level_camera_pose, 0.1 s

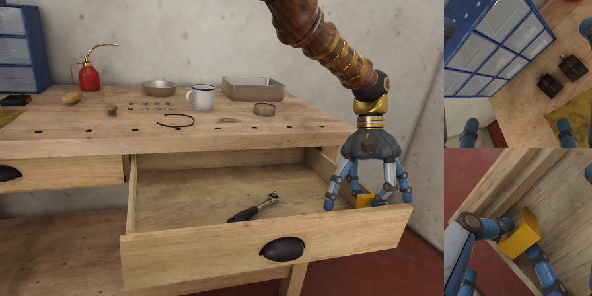R 395 377 581, 9 93 -36, -22 37 90, 23, tips 0 -20 178, 115 0 177, 0 22 178, -116 0 177. L -719 -12 842, -18 66 73, 97 0 23, 195, tips 0 110 179, 110 0 179, 0 -110 179, -110 0 179. Camera 452, 3 41 91, 100 -7 0
R599594395509593464478537590023t500500500i500500500m500500500r500500500 L320497461482566573597500523195t500500500i500500500m500500500r500500500

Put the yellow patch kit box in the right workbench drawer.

R599597395509593465478536591008t500509495i501500500m500486493
